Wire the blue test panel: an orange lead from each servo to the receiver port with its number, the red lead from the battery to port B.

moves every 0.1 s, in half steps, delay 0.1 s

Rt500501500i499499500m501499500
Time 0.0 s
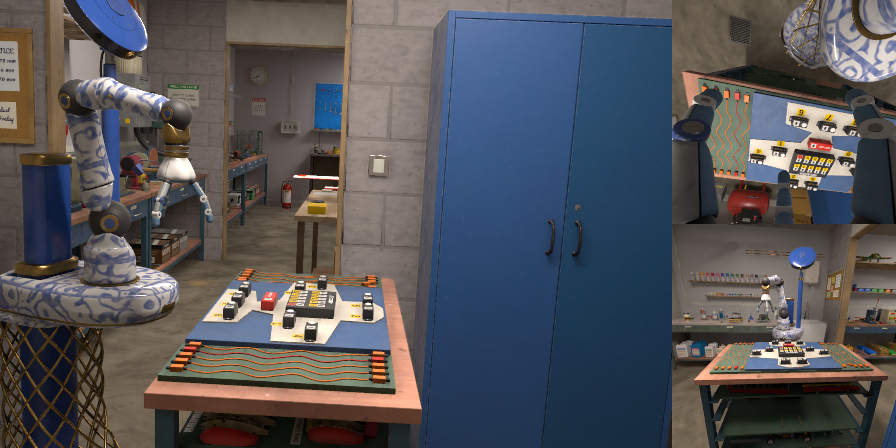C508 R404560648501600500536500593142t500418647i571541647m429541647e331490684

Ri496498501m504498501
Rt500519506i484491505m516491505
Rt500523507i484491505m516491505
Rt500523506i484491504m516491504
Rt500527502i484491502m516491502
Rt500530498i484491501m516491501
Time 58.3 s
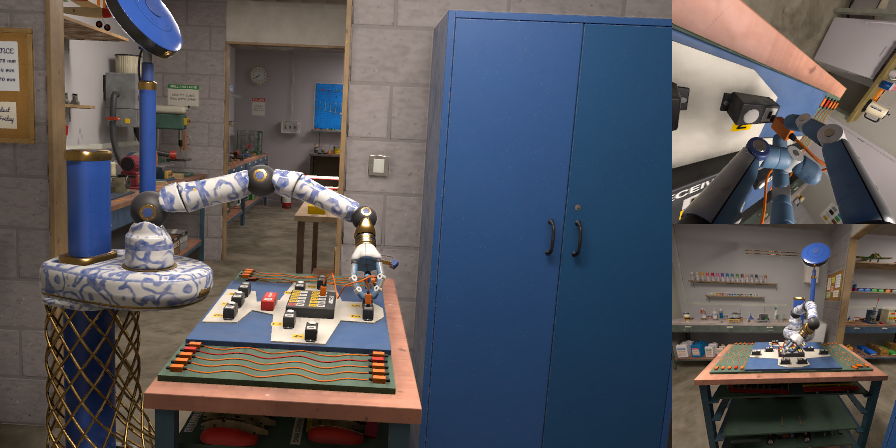C508 R527611676506572431488432428021t500528603i513501647m486502648e447544734

R504504505491504505500
R503504503491504505500
R501506502494502502500
R501508502
R500510500
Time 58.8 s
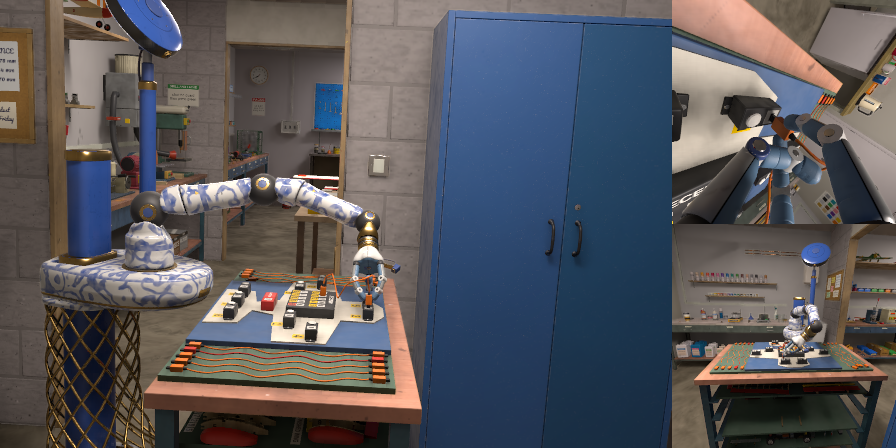C508 R528612677502568426488427433021t500528603i513501647m486502648e448550735

R500516500
R498520501
R498522501
R500524500500500500500
R500520500
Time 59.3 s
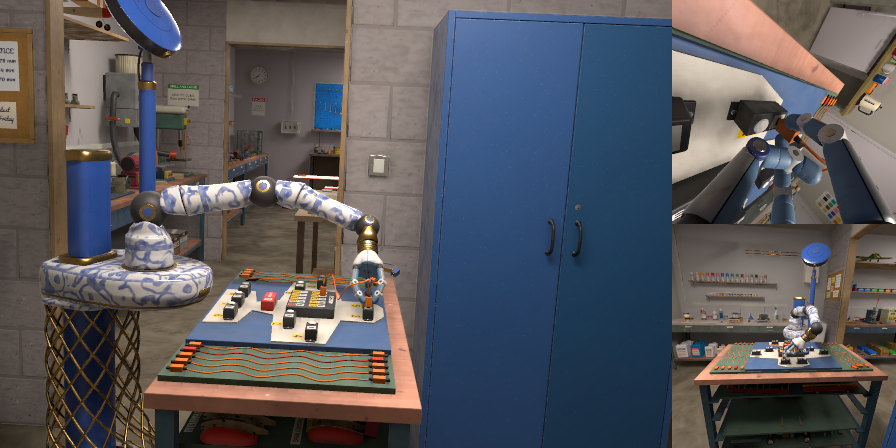C508 R528615678502567426488427433022t500528603i514502648m487505648e449552735

R500516500
R500510497
R500504497
R500498497
R500498497
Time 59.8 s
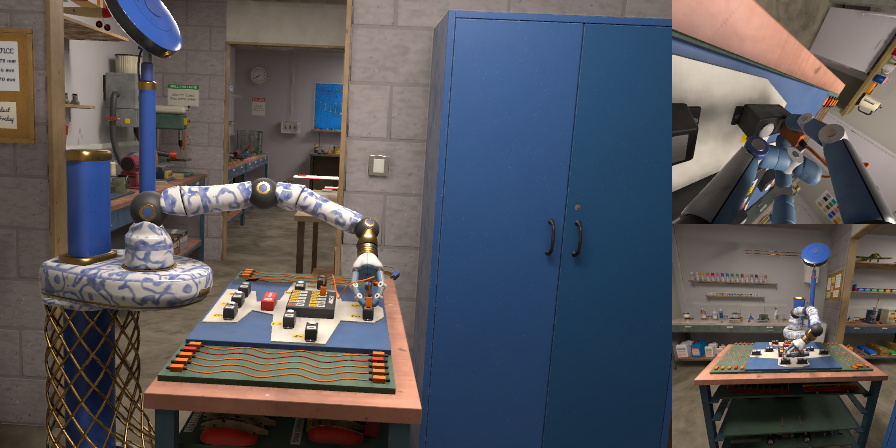C508 R528616678502567426488426433022t500528603i514503648m487506648e449553736

hold
hold
hold
hold
Rt500500499i505503500m497503499
Ri506504500m494504500
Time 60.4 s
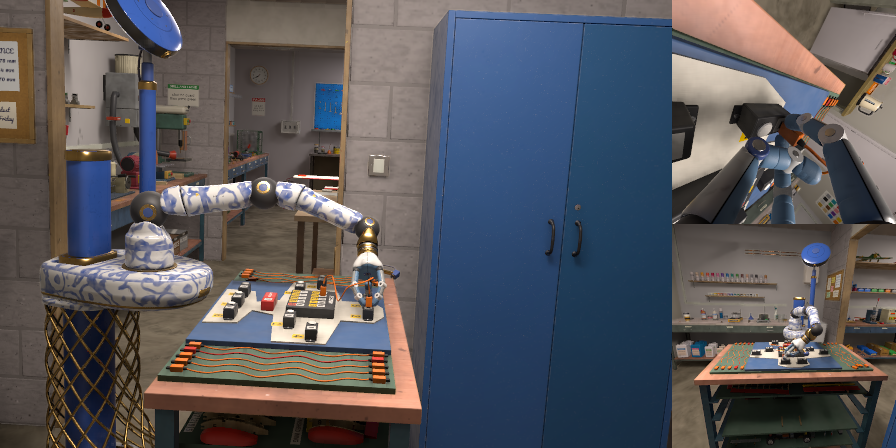C508 R528616678502567426488427433022t500528603i514502648m487505648e449553735

Ri506504499m494504499
Ri507504499m493504499
R500498500t500500499i503504500m496503500
Rt500500498i501504500m499502500
Ri498504500
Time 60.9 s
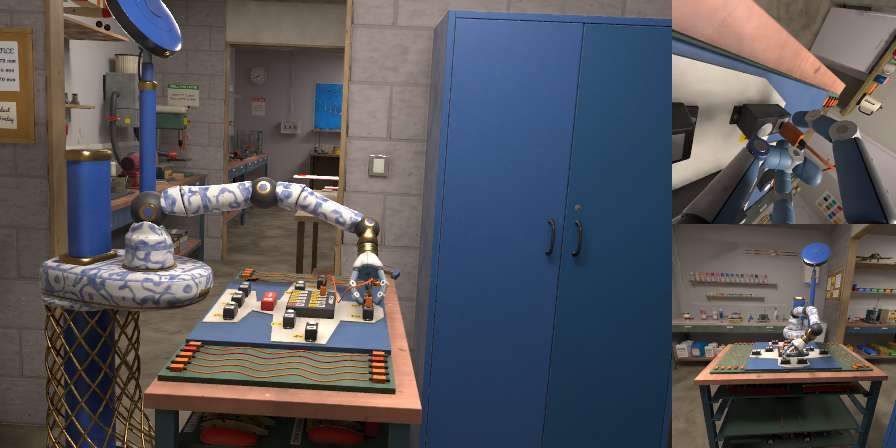C508 R528616678502567426488427433034t500528601i521508647m479510647e449553735

Rm501501500
Rt500500501i499502500
hold
Rt500500502
Rt500500502
R500498500
R500492500
R500484500
R500478497
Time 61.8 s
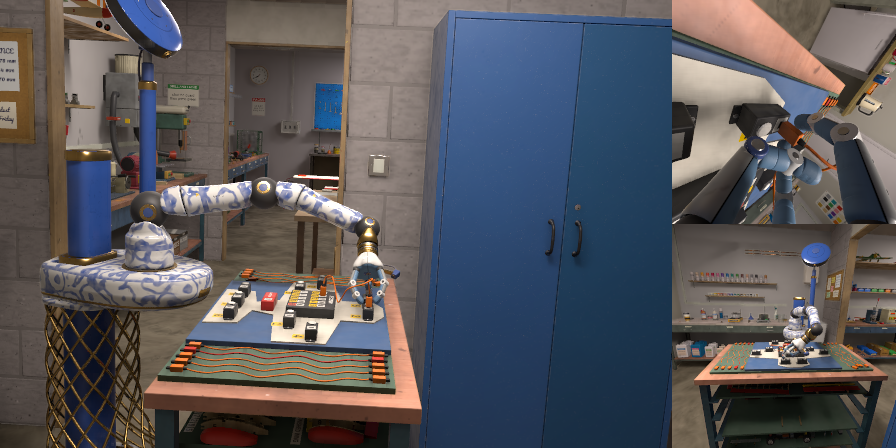C508 R528615678502567426488427433033t500528603i519511647m480511647e449552735

R501476494
R501478492
R501484492
R501490494
hold
